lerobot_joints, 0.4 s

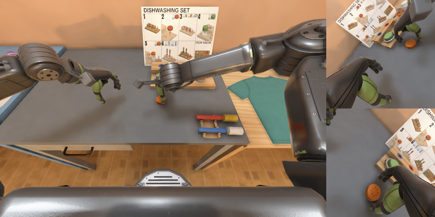R joints 104 18 -112 109 -122 65 -89, 476 10 882, -1 -1 -100, 98 20 -1, 68, tips 15 5 125, 23 88 125, 6 88 125, -10 40 66, -21 39 60. L joints 90 70 -82 128 75 -65 36, 425 215 954, 0 -1 -100, -90 43 0, 70, tips 15 -4 125, 23 -90 126, 6 -89 126, -10 -41 65, -22 -39 59. Torso joints 353. Base. Head 0 54. Camera 95 2 1311, 58 0 -81, 0 -100 0
{"right_j1.pos": 103.9, "right_j2.pos": 18.0, "right_j3.pos": -111.5, "right_j4.pos": 108.6, "right_j5.pos": -121.9, "right_j6.pos": 65.3, "right_j7.pos": -89.3, "right_grip.pos": 71, "right_thumb_x.pos": 14.8, "right_thumb_y.pos": 5.4, "right_thumb_z.pos": 124.5, "right_index_x.pos": 23.5, "right_index_y.pos": 88.0, "right_index_z.pos": 125.4, "right_middle_x.pos": 6.0, "right_middle_y.pos": 88.5, "right_middle_z.pos": 124.9, "right_ring_x.pos": -9.7, "right_ring_y.pos": 40.2, "right_ring_z.pos": 66.2, "right_little_x.pos": -21.4, "right_little_y.pos": 38.9, "right_little_z.pos": 59.7, "left_j1.pos": 90.3, "left_j2.pos": 70.2, "left_j3.pos": -81.7, "left_j4.pos": 128.1, "left_j5.pos": 74.7, "left_j6.pos": -65.4, "left_j7.pos": 36.3, "left_grip.pos": 73, "left_thumb_x.pos": 15.0, "left_thumb_y.pos": -4.4, "left_thumb_z.pos": 124.7, "left_index_x.pos": 23.4, "left_index_y.pos": -89.7, "left_index_z.pos": 125.9, "left_middle_x.pos": 6.5, "left_middle_y.pos": -89.1, "left_middle_z.pos": 125.5, "left_ring_x.pos": -9.9, "left_ring_y.pos": -40.7, "left_ring_z.pos": 65.4, "left_little_x.pos": -21.6, "left_little_y.pos": -39.3, "left_little_z.pos": 59.2, "t1.pos": 352.8, "forward.pos": 0.0, "left.pos": 0.0, "turn_left.pos": 0.0, "pan.pos": -0.1, "tilt.pos": 54.5}

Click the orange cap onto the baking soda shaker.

{"right_j1.pos": 101.7, "right_j2.pos": 18.0, "right_j3.pos": -112.8, "right_j4.pos": 108.6, "right_j5.pos": -125.6, "right_j6.pos": 64.3, "right_j7.pos": -87.7, "right_grip.pos": 71, "right_thumb_x.pos": 15.0, "right_thumb_y.pos": 5.8, "right_thumb_z.pos": 124.6, "right_index_x.pos": 23.4, "right_index_y.pos": 87.4, "right_index_z.pos": 125.4, "right_middle_x.pos": 6.8, "right_middle_y.pos": 88.5, "right_middle_z.pos": 125.0, "right_ring_x.pos": -9.7, "right_ring_y.pos": 40.4, "right_ring_z.pos": 65.7, "right_little_x.pos": -21.2, "right_little_y.pos": 38.9, "right_little_z.pos": 59.7, "left_j1.pos": 90.3, "left_j2.pos": 70.2, "left_j3.pos": -81.7, "left_j4.pos": 128.1, "left_j5.pos": 74.7, "left_j6.pos": -65.4, "left_j7.pos": 36.2, "left_grip.pos": 73, "left_thumb_x.pos": 15.1, "left_thumb_y.pos": -4.6, "left_thumb_z.pos": 124.7, "left_index_x.pos": 23.8, "left_index_y.pos": -90.2, "left_index_z.pos": 125.9, "left_middle_x.pos": 6.4, "left_middle_y.pos": -89.7, "left_middle_z.pos": 125.6, "left_ring_x.pos": -9.9, "left_ring_y.pos": -40.7, "left_ring_z.pos": 65.5, "left_little_x.pos": -21.4, "left_little_y.pos": -39.3, "left_little_z.pos": 59.2, "t1.pos": 352.8, "forward.pos": 0.0, "left.pos": 0.0, "turn_left.pos": 0.0, "pan.pos": 0.0, "tilt.pos": 54.4}
